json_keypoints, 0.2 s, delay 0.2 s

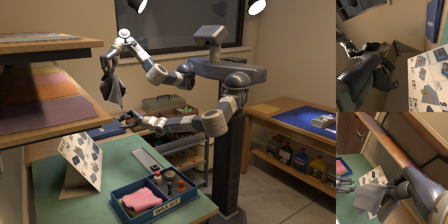R 558 -249 1331, 20 9 -98, 90 39 21, 0, tips 16 36 125, 25 50 126, 3 47 125, -10 43 56, -22 42 51. L 568 -117 1090, 86 -44 -26, 30 84 -45, 34, tips 15 -22 124, 23 -71 125, 6 -71 126, -10 -40 66, -22 -39 60. Base. Camera 955 988 1576, -49 -80 -35, -85 53 -3
{"right": {"points": [534.8, -259.1, 1448.6, 549.3, -252.5, 1329.3, 567.2, -244.8, 1333.6], "thumb": [16.4, 36.3, 124.7], "index": [25.0, 50.4, 125.8], "middle": [3.4, 46.7, 124.8], "ring": [-10.1, 42.9, 55.8], "little": [-21.8, 41.8, 51.1]}, "left": {"points": [464.9, -63.8, 1121.5, 576.1, -93.8, 1078.2, 560.2, -139.2, 1102.2], "thumb": [14.8, -22.5, 124.4], "index": [23.5, -71.4, 125.2], "middle": [6.3, -71.1, 125.6], "ring": [-9.9, -40.3, 66.3], "little": [-21.7, -39.0, 59.9]}, "base": [0.0, 0.0, 0.000]}

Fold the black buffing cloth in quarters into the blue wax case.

{"right": {"points": [534.9, -259.4, 1449.0, 549.3, -252.8, 1329.7, 567.3, -245.1, 1333.9], "thumb": [17.8, 61.5, 114.2], "index": [19.8, 37.3, 120.0], "middle": [4.7, 37.6, 118.3], "ring": [-10.6, 42.5, 56.3], "little": [-21.4, 41.8, 51.1]}, "left": {"points": [477.3, -57.3, 1141.4, 566.9, -100.4, 1068.9, 562.7, -138.7, 1106.6], "thumb": [14.7, -22.2, 124.5], "index": [23.4, -71.4, 125.8], "middle": [6.3, -70.9, 124.7], "ring": [-10.0, -40.4, 66.2], "little": [-21.4, -39.0, 60.0]}, "base": [0.0, 0.1, 0.000]}
